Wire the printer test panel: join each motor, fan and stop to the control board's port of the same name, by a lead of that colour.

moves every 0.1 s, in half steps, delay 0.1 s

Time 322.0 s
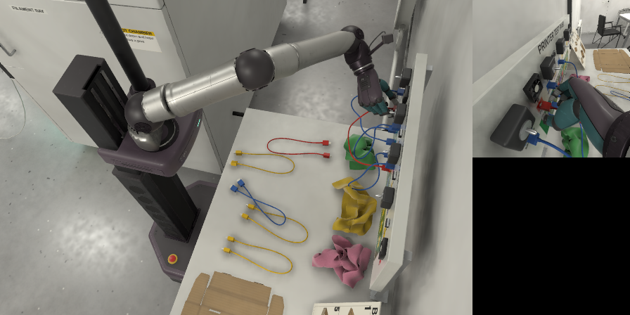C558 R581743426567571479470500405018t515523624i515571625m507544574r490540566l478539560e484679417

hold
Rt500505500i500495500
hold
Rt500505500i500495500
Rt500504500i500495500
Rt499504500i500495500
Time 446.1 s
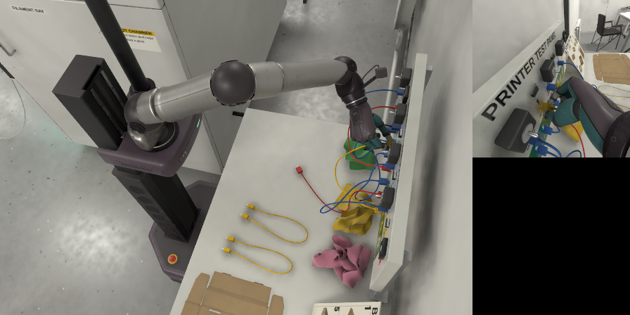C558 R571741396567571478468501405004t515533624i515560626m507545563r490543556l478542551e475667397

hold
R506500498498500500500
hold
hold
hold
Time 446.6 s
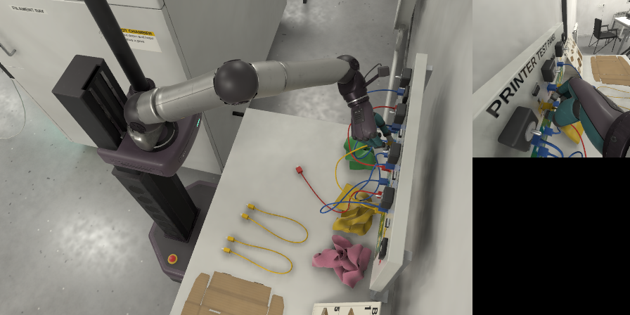C558 R571741396566571475467498406004t515534624i515561626m507545563r490543556l478542551e476668398

hold
Rt505516495
Rt505519494i504478492
R506500498496500500500t505521492i504476490
R508502498492500502500t505522492
R512502499i500474488
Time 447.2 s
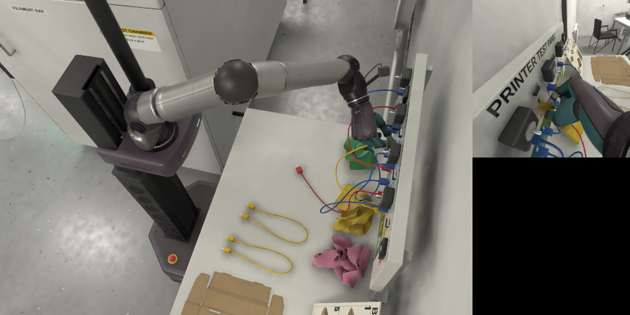C558 R571742396566571475466497406003t516534624i524561627m507545563r490543556l478542551e476669399

R510502498t502518493i494482491
R506504492498502502500t502510496i496495498
R504502490t504505499i498499500
R502502490500502500500t505490504i497509505m499498512r500497510l501497509
Ri498509505
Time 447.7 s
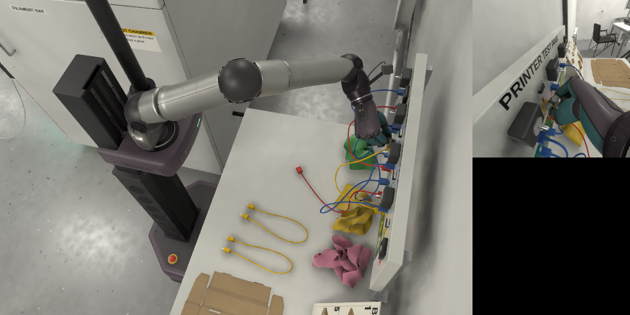C558 R574741396565571472466494406000t508543621i518544620m507545563r490543557l478542551e478670400

R494504494500498500500i498508505
R488504493500496500500t506500501i498508504
Rt504512497i501496498m500500499r500501499l500500499
R492500500t503521493i502487493m500500497r500500497l501500497
Rt504523491i504482491r500500497
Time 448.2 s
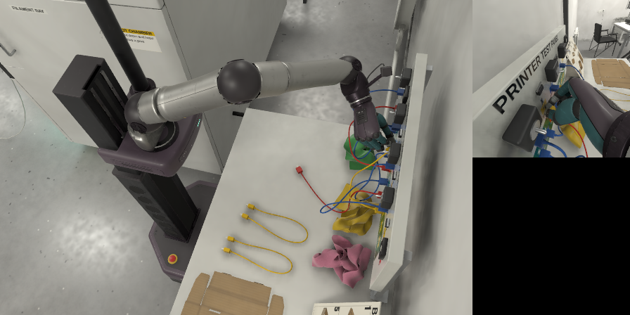C558 R573742395566571473467495406000t514539624i518549624m506543574r490540565l479539559e477669399

R496498500m500500497r500500497l501501497
Rt503518492m500500497r500500497l501500497
Rm500500497r500500497l500500498
Rm500500497r500500497l500500498
Rm500500497r500501497l500500498
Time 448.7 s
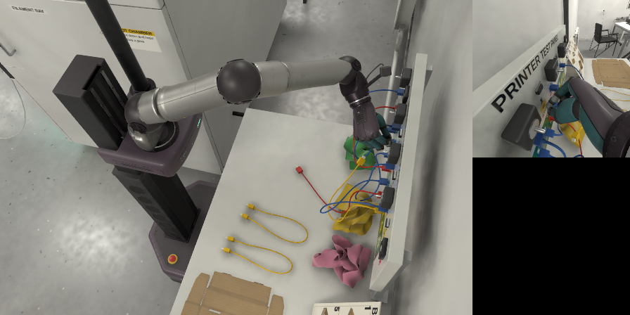C558 R573742396566571473468495406000t510543622i517549624m506543569r490540560l479539555e477669399

Rm500500497l500501498
Rm500500497r500501498l500501498
R498498498m500500497r500501498
Rm500501498l500501499
Rr499501499l500501499
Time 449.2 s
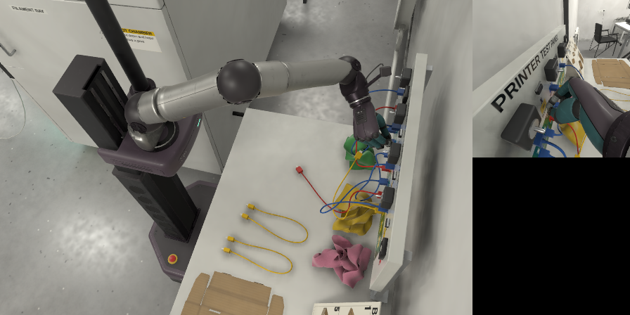C558 R573742396565571473468495406000t510543622i517549624m506543564r490541557l479540552e477669399

Rm500501499r499501499l500501499
Rr500502499
hold
Rr500501500
hold
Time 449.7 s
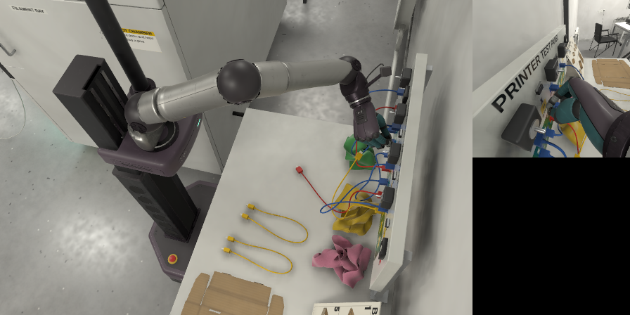C558 R573742396565571473468495406000t510543622i517549624m506545563r490543556l478542551e477669399

R488496501
R445486514494500498500t506510496i502491495m500500502r500499502l500499501
R397478529490502498500t505495500i499506500m500500504r500499503l501498506
R358486540486502495500t505485502i498517501m500498508r500498508l501498505
R346506543484504493500t504485502i498517502m500499508r500498507
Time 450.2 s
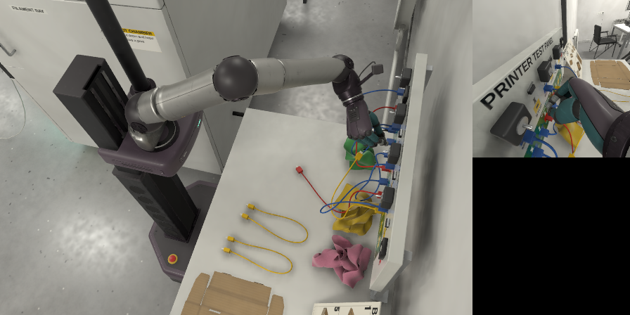C558 R563740399566569471467492406000t512540622i517552624m506544566r490542559l479540554e472661400

R348538541482504491500l500500502
R356566538482500491500r500499503l500500502
R372596532480490491500m500500502e535536532
R393618523476478491500l500500502e555566534
R425632513472466491500e570598541
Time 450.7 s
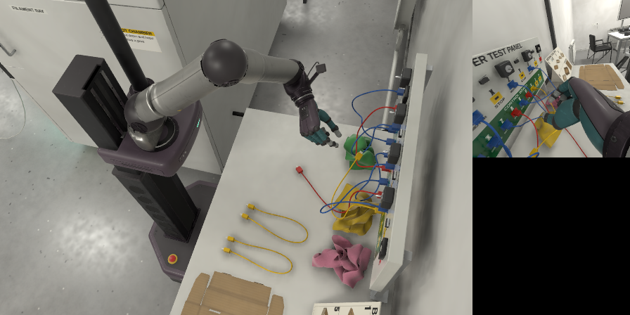C558 R532751407571560463468481407014t515526624i515567626m506543574r490540566l478539558e474662406

R456634502468458493500
R491624488466452496500
R515608475464450498500l501500501
R533584467464448500500
R541566468464448500500
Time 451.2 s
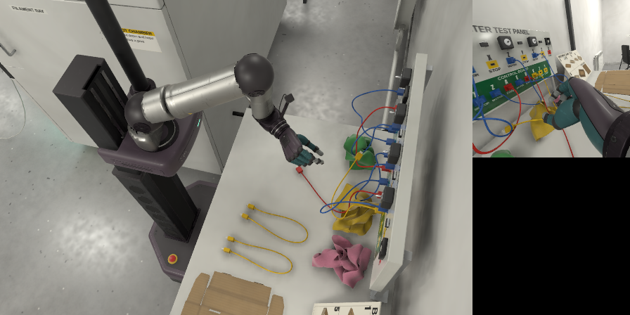C558 R528778406584549476498458409014t515526624i515567626m506543574r490540566l479539559e487686415

R541546474466448500500
R537532480468452499500
R531520487472458497500
R522512491478468495500
R514506495486480495500
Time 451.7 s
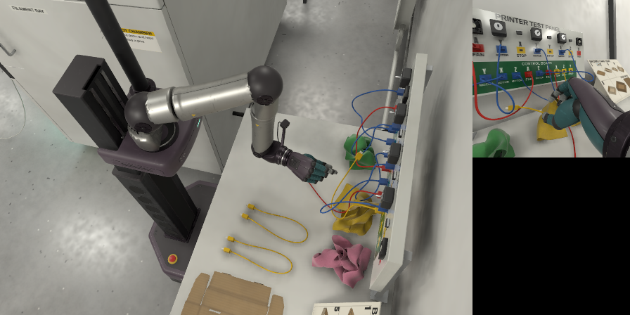C558 R537787402589545496528438426014t515526624i515567626m506543574r490540566l479539560e490697419

hold
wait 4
R498498498
R498498496
hold
hold
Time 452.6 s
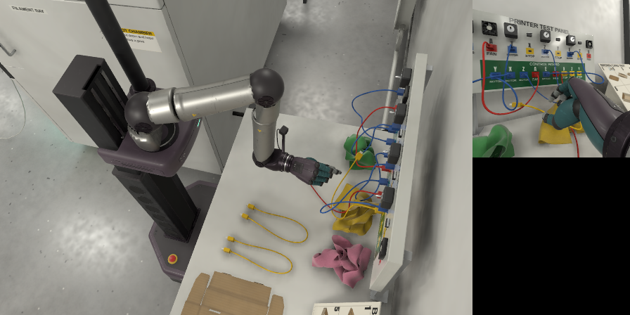C558 R538787402590543500531435431014t515526624i515567626m506543574r490540566l479539560e490699419

hold
R516506501
R534512502500498500500
R546516502
R546516502
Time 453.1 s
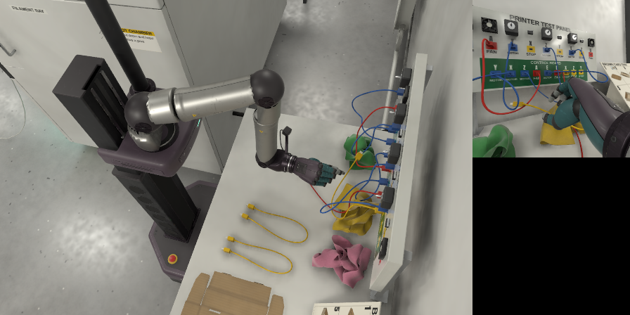C558 R543789402590543500532435431014t515526624i515567626m506543574r490540566l479539560e490700419

R538514502
R530510501
R520506501
R510502500
R504500500
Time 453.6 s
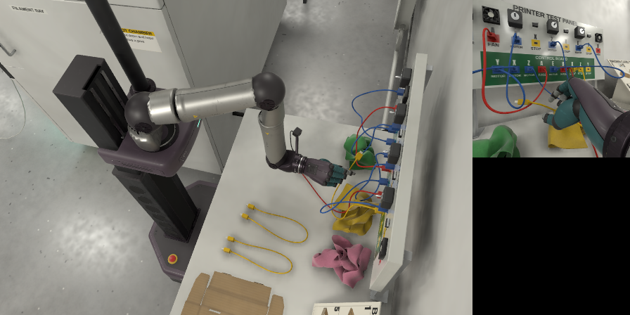C558 R550792403590543500532435431014t515526624i515567626m506543574r490540566l479539560e490703419

hold
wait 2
R496498498t500505500i500494500
hold
R496498500t500505500i500493500
Rt500504500i501493500
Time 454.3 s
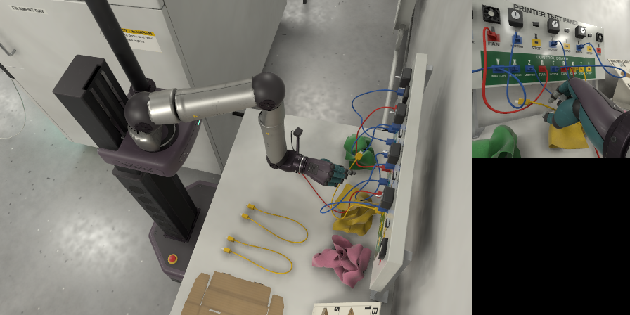C558 R550792403590544500532435431007t515530624i516562626m506543574r490540566l479539560e490703419

Rt500504500i501493500
Rt500504500i501493500
Rt500505500i501494499
R496496498t499505500
R496490496t499505500i500495499
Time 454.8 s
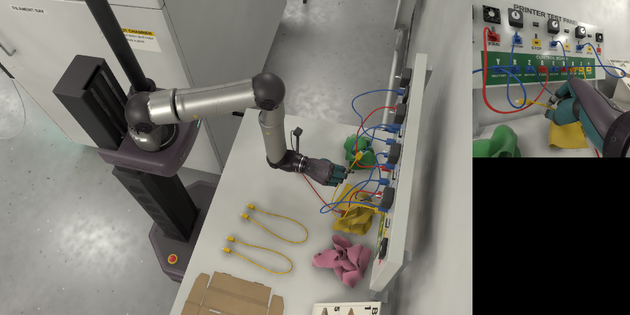C558 R550792403590544500532435431000t516536625i517552626m506543574r490540566l479539560e490702419

R494482494t499506500i500496499
R490476490t500507500
R488474489t500508499i501495498
R490480490t500507497i501494498
Rt501513495i502486495m500500498r500501498l500500498
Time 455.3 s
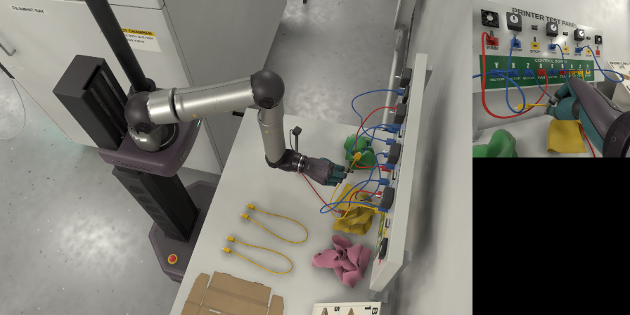C558 R549788401590544500532435431000t515540626i516554626m506543574r490540566l479539560e490698418

Rt502519492i504480492m500500497r500500497
Rt502521492i504480492m500500497r500500497l501500497
Rm500500497r500500497
R498498500m500500497r500500497l501500498
Rm500500497r500500497l500500498
